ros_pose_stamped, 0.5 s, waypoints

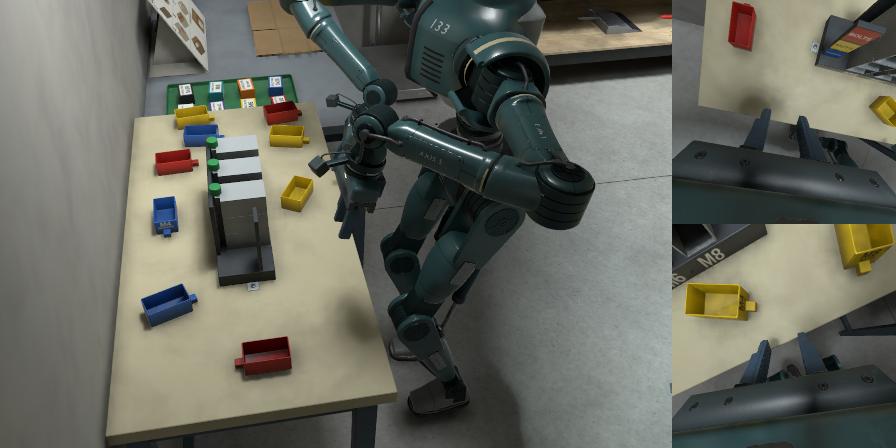R 305 -36 928, 44 -11 -89, -25 -97 0, 39. L 368 352 1079, 25 0 -97, -1 -100 0, 36. Base. Camera 542 1224 1875, -14 -73 -67, -98 18 0
right_pose: {position: {x: 0.3054, y: -0.0361, z: 0.9282}, orientation: {x: 0.965, y: -0.120, z: 0.229, w: 0.029}}
right_gripper: {position: 0.0386}
left_pose: {position: {x: 0.3679, y: 0.3519, z: 1.0786}, orientation: {x: -0.992, y: 0.005, z: -0.127, w: 0.002}}
left_gripper: {position: 0.0363}
base: {forward: 0.0000, left: 0.0000, turn_left: 0.000}

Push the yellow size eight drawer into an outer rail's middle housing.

right_pose: {position: {x: 0.3052, y: -0.0377, z: 0.9284}, orientation: {x: 0.965, y: -0.121, z: 0.229, w: 0.028}}
left_pose: {position: {x: 0.3675, y: 0.3501, z: 1.0796}, orientation: {x: -0.992, y: 0.005, z: -0.127, w: 0.003}}
base: {forward: -0.0055, left: -0.0583, turn_left: -0.002}
